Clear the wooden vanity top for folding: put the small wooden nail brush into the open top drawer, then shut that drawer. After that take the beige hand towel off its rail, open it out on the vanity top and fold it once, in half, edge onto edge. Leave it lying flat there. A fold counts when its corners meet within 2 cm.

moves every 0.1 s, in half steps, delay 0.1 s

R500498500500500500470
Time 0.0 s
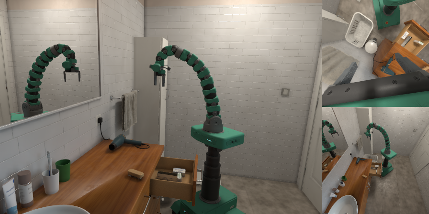C510 R499539693500600500556500417110e557479686

R499504486
R500510460498502502500
R500518434496502506500
R501522414496502508500
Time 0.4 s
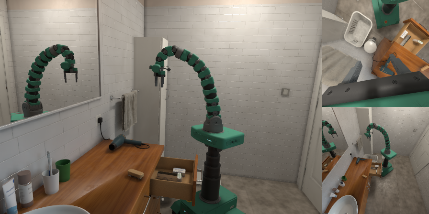C510 R498541687499600500555500416080e557479685

R501526402496502508500
R500528396494502508500
R500532394494502506500
R500530394494502506500
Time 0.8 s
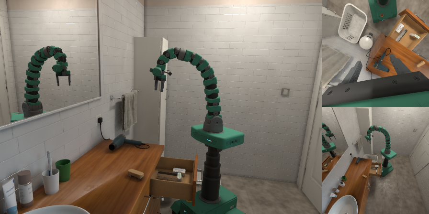C510 R498549663493600497553501415080e561479672

R498530394494502508500
R502530394494502508500
R500528394492502508500
R502530394492502508500
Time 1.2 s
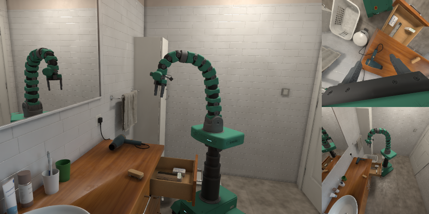C510 R498556642488599495552502414080e563481662

R500530394494502508500
R502530394494502508500
R500530394492502508500
R502530394494502508500
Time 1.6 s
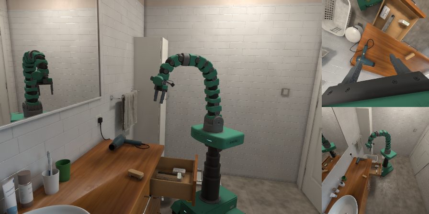C510 R498564617482598491549501413080e564486644

R500530394494502508500
R500530394492502508500
R500530394492502508500
R500530392494502508500
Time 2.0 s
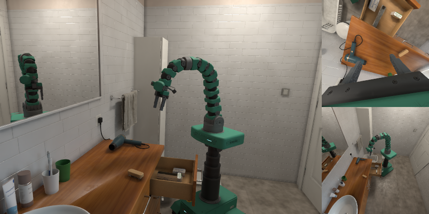C510 R498570597477597489548501412080e564490633

R502530394494502508500
R502532396494502508500
R502530396492502508500
R500530394492502508500
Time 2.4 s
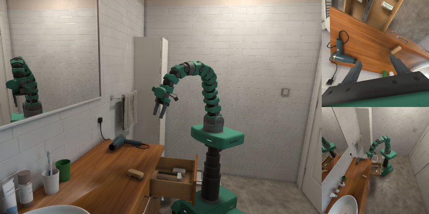C510 R497578574471595487546502411080e564498617

R500530394494502508500
R502530394494502508500
R502530394492502508500
R500530396492502508500
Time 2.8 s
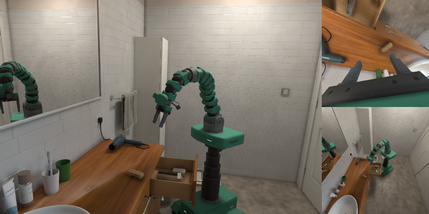C510 R497585551465593485543502410080e562508603

R498532398492504508500
R497534402492504508500
R493544408494508508500e469576444
R483556417495516510500e476578435
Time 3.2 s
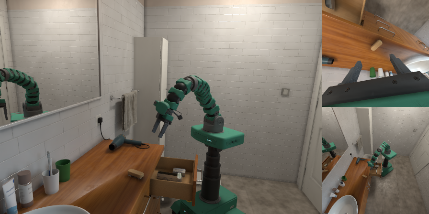C510 R496592529459590483540501408080e557523591

R474570431495524510500e480584433
R470578456495530512500e481594439
R465582478497532512500e485592451
R464578494497534510500
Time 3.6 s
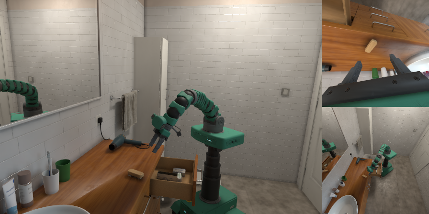C510 R490611515449585491519501402080e551547574

R462576508499534510500
R462572510499534510500
R471564512498530508500
R476548509498522508500
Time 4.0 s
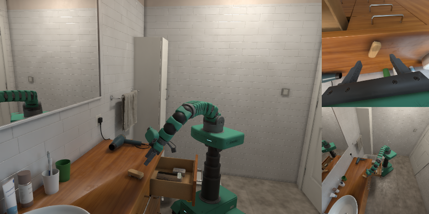C510 R483626516444583502497501400080e548562569

R484526507500514506500
R496512504
hold
hold
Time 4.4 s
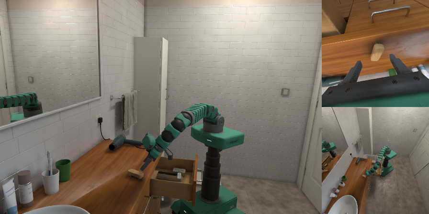C510 R480631517442581507488500401080e547572565

hold
hold
hold
R502494500
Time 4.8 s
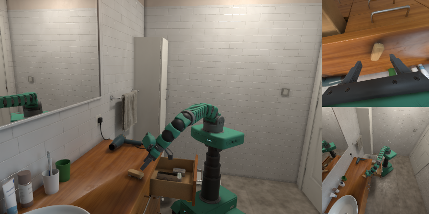C510 R480631517442581507488500401080e547572566

R502492500
hold
hold
hold
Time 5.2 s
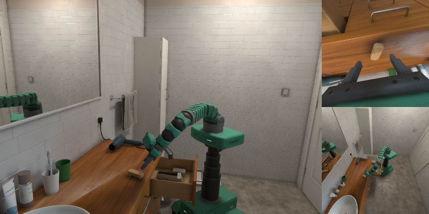C510 R480630517442581507488500401080e547572565

R492510502
R482524503
R476532503
R476532505
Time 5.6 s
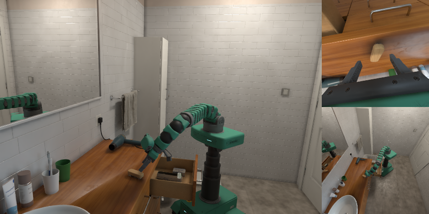C510 R477635517442581507488500401080e545577565

R474536505
R476534503
R476528503e492536494
R482524503e500524492
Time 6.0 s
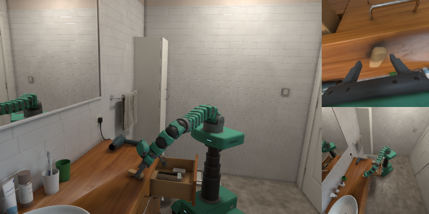C510 R471643518442581507488500401080e542586564

R490512503e502512492
R498500500500500502500
hold
R500492502500500500495
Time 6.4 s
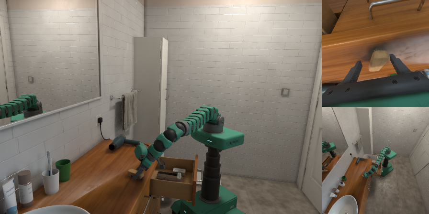C510 R470645518442581507488500401080e542588563

R500496502500500500500
hold
R502496500500500500495
hold
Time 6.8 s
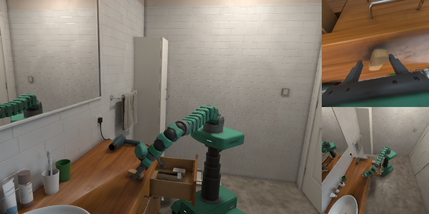C510 R470645518442581507488500401070e542587563

R502498500500500500495
hold
R500496502500500500495
R500496502
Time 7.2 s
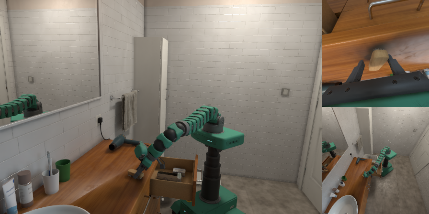C510 R470645518442581507488500401060e542588563

R500496500500500500495
R502498500
R502496502500500502495
hold
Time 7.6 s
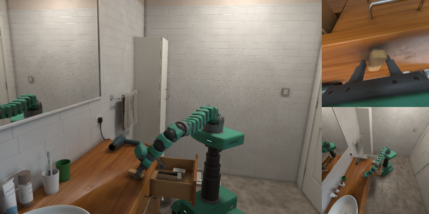C510 R470645518442581507488500401050e542588563

R500496500500500500495
Re500498500
R502498502500500500495
hold
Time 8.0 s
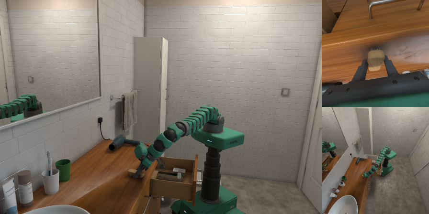C510 R470645518442581507488500401040e542587563

R502498500500500500495
hold
R500498502500500500495
hold
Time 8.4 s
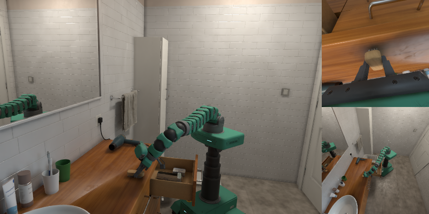C510 R470645518442581507488500401036e542587563

R500498502500500500495
hold
hold
R506476504
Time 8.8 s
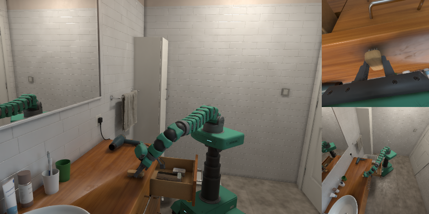C510 R470645518442581507488500401035e542587563

R513456509498498500500
R521456517498494500500
R525472525500490498500e502420538
R527480527498488498500e504434544
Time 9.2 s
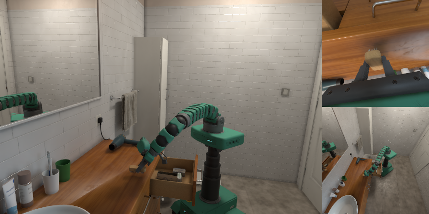C510 R474638522440580505493500400035e543570568

R526486533498486498500e510440542
R532492532500484500500
R532494534500482500500
R534498536500482500500
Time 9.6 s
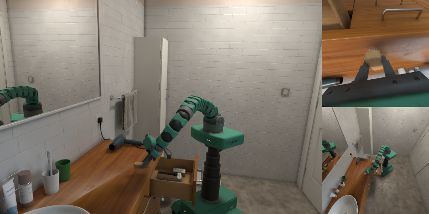C510 R479637528440580498503500400035e546560575

R534500540500482498500
R538500542500478500500
R543498546500476500500
R549500551500474500500
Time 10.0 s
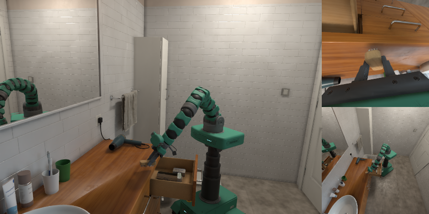C510 R488637539441579487521499402035e559547581

R551500557500472500500
R551500561500470500500e544470534
R552500563502468500500
R552498565502468502500
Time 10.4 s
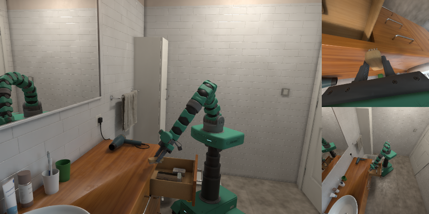C510 R498637553444578473543499410035e569539589

R562506567502468500500
R562506567500466500500
R560508567500466500500e507488548
R555514559502466500500
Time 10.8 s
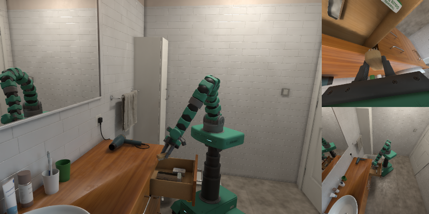C510 R512639568451577459564500423035e572535599

R544524544502466500500
R531542524502464498500
R519558509504464496500
R510566495504464498500
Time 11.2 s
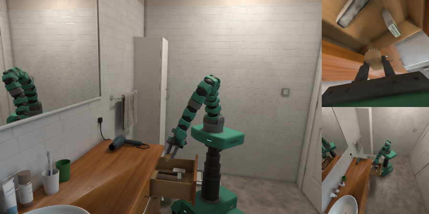C510 R519647575464578450582501442035e567541603

R505570490504464498500
R505574490504466498500
R503578490502468498500
R505582488502470498500
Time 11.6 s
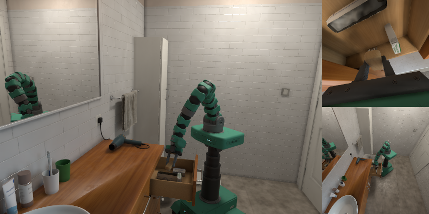C510 R520661573476580445592501462035e560551601

R504586492502480498500
R504584498500492498500
R502572496e487574491
R504558496
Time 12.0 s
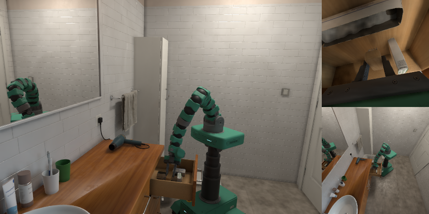C510 R520681572484581443596500473035e551572598

R502540498
R502528502
R502524502
R502520500
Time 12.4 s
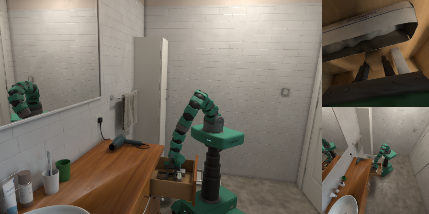C510 R520689572484581444596500473035e550580598

hold
hold
R500498500500500500500
hold
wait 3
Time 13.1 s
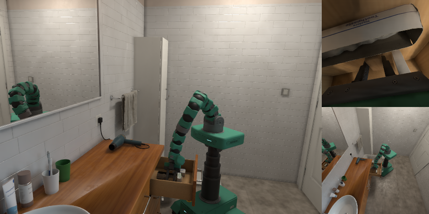C510 R520690572484581443596500473035e549581598

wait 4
R500498502500500500515
hold
hold
hold
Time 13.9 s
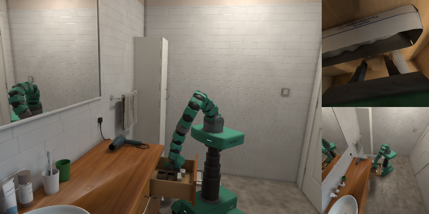C510 R520690572484581443596500473050e549581598

R502488500
R502468498502498500500
R500442498
R498418500
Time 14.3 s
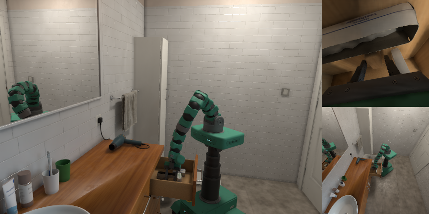C510 R520687572484581443596500474050e550578598

R500402500
R500394498
R502394498500502500495
R510396499500508500500
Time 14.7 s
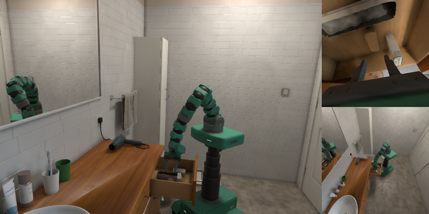C510 R520664572484581443596500473050e555553602

R520412497502516500500e553418511
R536446496504524500495
R548474493504530500500
R550490497506534500495
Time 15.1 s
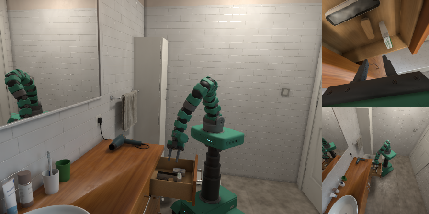C510 R525649571478581446593500463040e565541603

R550494499506536500500
R550494499506536500495
R552494497506534498500
R550494499506534498495
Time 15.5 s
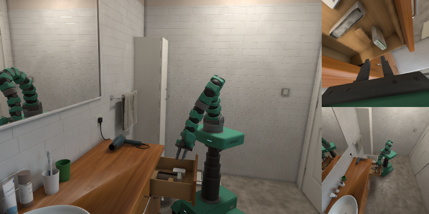C510 R537647571464583458578502437030e588538596

R550494499506534500500
R550494499506534500495
R550496499506534500500
R550496499506534500495
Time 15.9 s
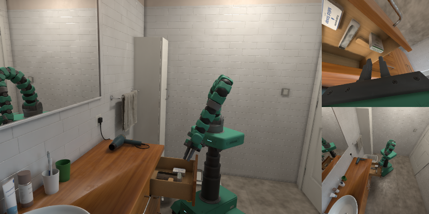C510 R546646571456585469562504422020e603537593

R552494499506534500500
R550492499504534500500
R552494501506534500500
R552494501506534500500
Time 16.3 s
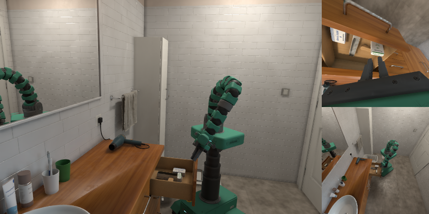C510 R557645570450585484540506408015e620538591

R552494499506534498500
R550496501506534498500
R544504500506534500500
R534520500504534500500
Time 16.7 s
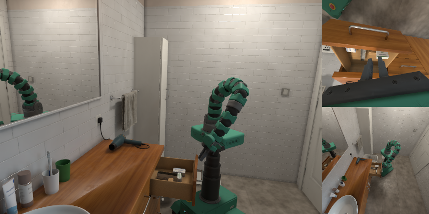C510 R570645571449586503511510401015e634541588

R518542505504534500500
R508560506506534498500
R498566508506532498500
R494562506504528498500
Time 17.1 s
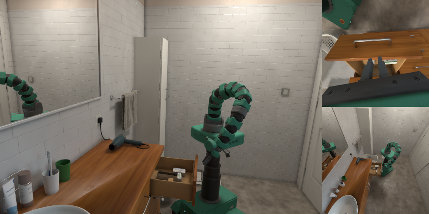C510 R573653571451585517488513402015e634549583

R488556507502522498500
R482542505500512498500
R476532505
R476528505
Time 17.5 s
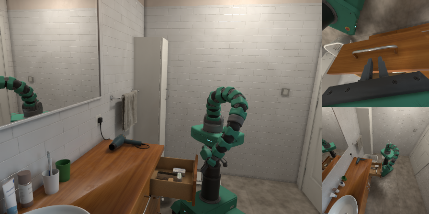C510 R571666572455585527472515405015e627560577

R480520505
R490508503
hold
hold
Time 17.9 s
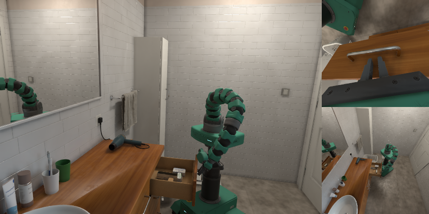C510 R567671573455585527472515405015e623564576

R498498500
R480502505496498506500
R457508510495496510500
R433514516493494514500
R417514519491492517500
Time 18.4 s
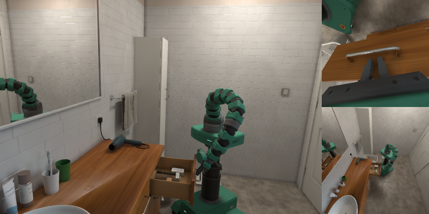C510 R560672574450584523474511404015e621568577

R413508517489490519500
R413504517489490517500
R413504517493492512500
R411506519496496508500
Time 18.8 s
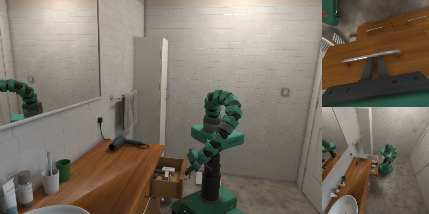C510 R541674578439578514479502402015e615575580

R413506517
R413502519498498502500
R413500517
R415498517
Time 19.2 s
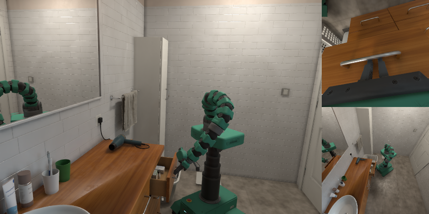C510 R525675582437577513480501402015e602576580

R429498514
R447498511
R462500506
R474502505
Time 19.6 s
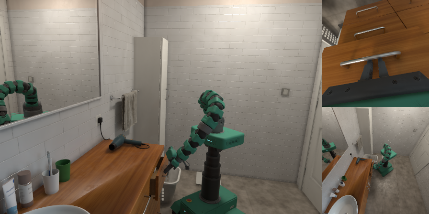C510 R509675585437577513480501402016e586576582

R480504505
R480500505
R482498503
R488498501
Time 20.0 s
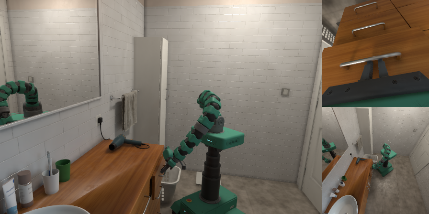C510 R504676586437577513480501402015e580576584

R490500501
R492500500
R494500500
R494500500
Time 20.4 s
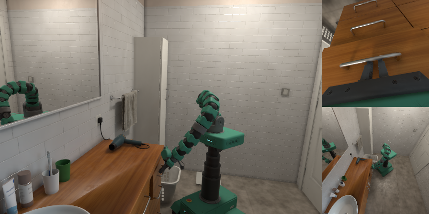C510 R502676586437577513481501402015e578576584

R492500500498500500500
R494500500
R496500500
R498500500
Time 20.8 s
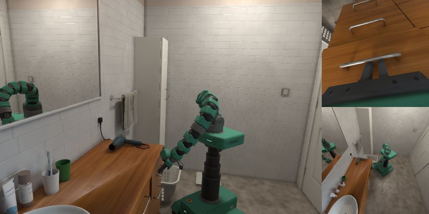C510 R500676587437577513480500402015e576577585

R498500500
R498500498
R498502498
R500500498
